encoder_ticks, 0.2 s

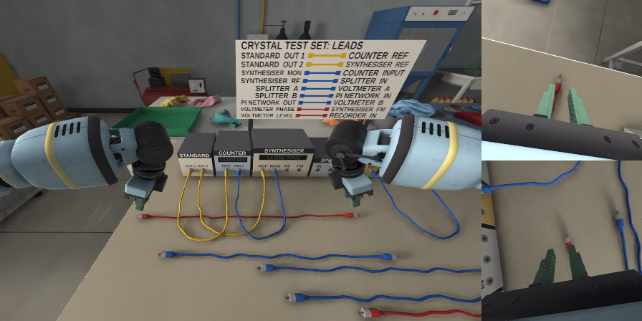R joints 131 43 -102 97 -100 102 -39, 549 -318 69, 1 -42 -91, -100 -3 0, 24. L joints 129 38 -99 98 82 -105 148, 538 274 70, 0 42 -91, 100 0 0, 24. Torso joints 329. Base. Head 0 37. Camera 226 0 444, 80 0 -60, 0 -100 0
3535,2535,883,3152,907,3211,1606,24,3514,2480,917,3162,2977,848,3736,24,329,0,0,2048,2047,2465

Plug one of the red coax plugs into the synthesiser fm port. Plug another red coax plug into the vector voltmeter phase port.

3515,2549,873,3172,891,3194,1624,24,3503,2487,892,3168,2967,876,3747,24,331,0,0,2048,2048,2466
